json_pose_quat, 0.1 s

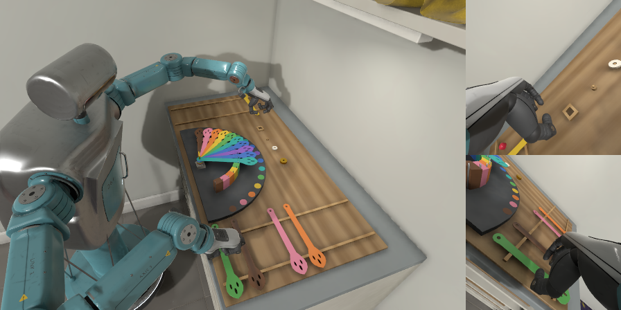R 542 -281 37, 0 0 -100, 96 26 0, 12, tips 18 28 106, 17 67 107, 7 43 74. L 721 354 71, 0 0 -100, -99 -16 0, 13, tips 17 -27 106, 17 -67 108, 6 -43 74. Base. Camera 539 -632 719, 5 74 -67, 100 -6 1
{"right": {"position": [0.542, -0.281, 0.037], "rotation": [0.000, -0.607, -0.795, 0.001], "gripper": 0.012, "thumb": [0.018, 0.028, 0.106], "index": [0.017, 0.067, 0.107], "middle": [0.007, 0.043, 0.074]}, "left": {"position": [0.721, 0.354, 0.071], "rotation": [0.000, -0.763, 0.646, -0.002], "gripper": 0.013, "thumb": [0.017, -0.027, 0.106], "index": [0.017, -0.067, 0.108], "middle": [0.006, -0.043, 0.074]}, "base": [0.000, 0.000, 0.000]}

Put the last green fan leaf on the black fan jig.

{"right": {"position": [0.542, -0.281, 0.038], "thumb": [0.018, 0.027, 0.106]}, "left": {"position": [0.714, 0.408, 0.061], "rotation": [0.001, -0.774, 0.633, 0.000], "thumb": [0.017, -0.028, 0.107], "middle": [0.006, -0.044, 0.073]}}
